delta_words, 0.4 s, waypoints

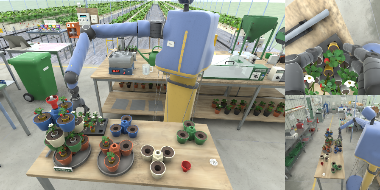R -503 828 947, 0 100 0, 61 0 80, 52, tips 0 -38 177, 15 37 179, -15 36 179. Base. Camera 895, 0 54 84, 100 -1 0

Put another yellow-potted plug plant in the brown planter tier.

R down 10 away 1 tipaway 0 close 1t500501500i500500500m500500500 B500500500
